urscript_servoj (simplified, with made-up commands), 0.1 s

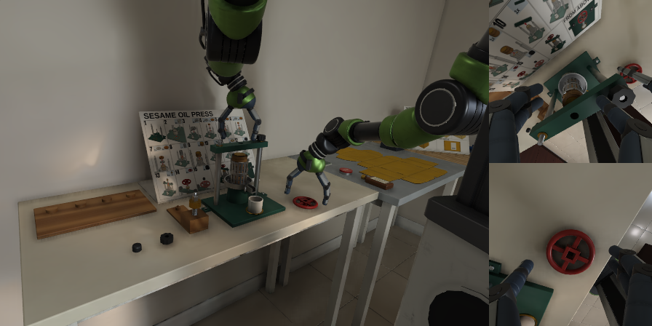R joints -3 13 62 37 -52 116, 575 -147 857, 0 0 -100, -65 -76 0, 113, tips 0 -66 146, 12 65 147, -12 65 147. L joints -7 42 48 40 -100 81, 661 79 1039, -5 0 -100, -35 -94 2, 79, tips 0 48 146, 12 -49 147, -12 -49 147. Torso joints 816. Base. Camera -207 314 1242, 91 -27 -31, -26 -96 8
right: servoj([-0.0438, 0.2347, 1.0880, 0.6383, -0.9080, 2.0233])
right: rq_move(26)
right: set_thumb([0.000, -0.066, 0.146])
right: set_index([0.012, 0.065, 0.147])
right: set_middle([-0.012, 0.065, 0.147])
left: servoj([-0.1249, 0.7244, 0.8406, 0.6936, -1.7506, 1.4217])
left: rq_move(95)
left: set_thumb([0.000, 0.048, 0.146])
left: set_index([0.012, -0.049, 0.147])
left: set_middle([-0.012, -0.049, 0.147])
set_torso([0.816])
set_base([0.000, 0.000, 0.0000])

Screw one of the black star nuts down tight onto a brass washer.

right: servoj([-0.0425, 0.2335, 1.0899, 0.6392, -0.9093, 2.0223])
right: rq_move(25)
right: set_thumb([0.000, -0.066, 0.145])
right: set_index([0.012, 0.065, 0.146])
right: set_middle([-0.012, 0.065, 0.146])
left: servoj([-0.1275, 0.7196, 0.8501, 0.6914, -1.7505, 1.4285])
left: rq_move(72)
left: set_thumb([0.000, 0.059, 0.145])
